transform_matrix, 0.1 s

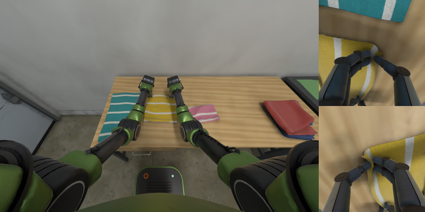R 730 -109 817, 0 0 -100, -98 18 0, 3, tips 0 -10 143, 12 10 144, -12 10 144. L 735 85 818, 0 0 -100, 99 13 0, 7, tips 0 13 144, 12 -12 145, -12 -11 145. Base. Head 0 54. Camera 107 0 1534, 58 0 -81, 0 -100 0
right matrix: -0.183 -0.983 -0.001 0.730 -0.983 0.183 -0.003 -0.109 0.003 0.001 -1.000 0.817; gripper: 0.003; thumb: 0.000 -0.010 0.143; index: 0.012 0.010 0.144; middle: -0.012 0.010 0.144
left matrix: -0.134 0.991 0.004 0.735 0.991 0.134 0.000 0.085 0.000 0.004 -1.000 0.818; gripper: 0.007; thumb: 0.000 0.013 0.144; index: 0.012 -0.012 0.145; middle: -0.012 -0.011 0.145
base: 0.000 0.000 0.000
head: 0.001 0.950

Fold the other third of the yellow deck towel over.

right matrix: -0.183 -0.983 -0.003 0.729 -0.983 0.183 -0.003 -0.109 0.003 0.002 -1.000 0.816; gripper: 0.007; thumb: 0.000 -0.012 0.144; index: 0.012 0.012 0.146; middle: -0.012 0.012 0.146
left matrix: -0.134 0.991 0.003 0.735 0.991 0.134 0.000 0.085 0.000 0.003 -1.000 0.817; gripper: 0.011; thumb: 0.000 0.015 0.145; index: 0.012 -0.014 0.146; middle: -0.012 -0.013 0.146
head: -0.002 0.950
